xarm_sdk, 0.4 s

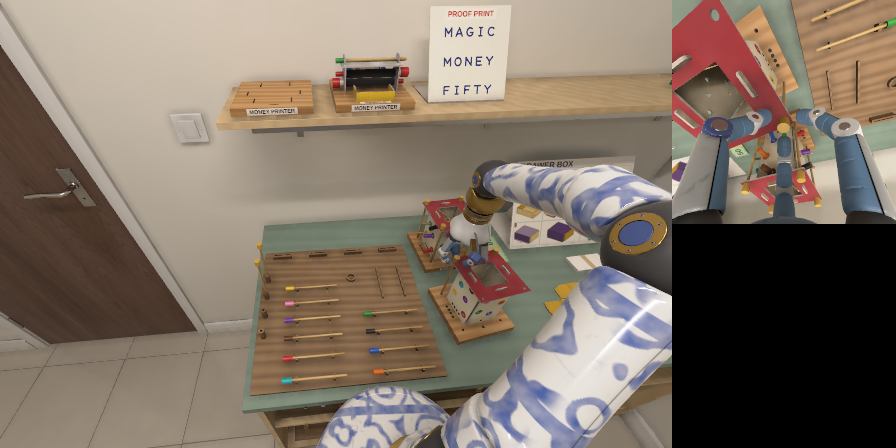R 498 -178 993, 6 -3 -100, 71 70 2, 33, tips 0 -25 147, 21 12 147, -21 13 146. Base. Head -2 43. Camera 23 149 1563, 73 -2 -68, -3 -100 0
arm.set_servo_cartesian([498.1, -178.1, 992.5, 178.6, 3.5, 134.6])
arm.set_gripper_position(197)
arm.move_thumb(0.0, -24.7, 146.8)
arm.move_index(21.0, 12.3, 147.1)
arm.move_middle(-21.0, 12.5, 146.5)
base.move(0.0, 0.0, 0.0)
head.move(-1.6, 43.2)

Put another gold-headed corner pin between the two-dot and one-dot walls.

arm.set_servo_cartesian([497.2, -176.6, 1002.8, 178.6, 3.5, 134.9])
arm.set_gripper_position(262)
arm.move_thumb(0.0, -29.9, 146.5)
arm.move_index(26.6, 14.7, 146.9)
arm.move_middle(-26.4, 15.3, 146.7)
base.move(0.0, 0.1, 0.0)
head.move(-1.7, 43.1)
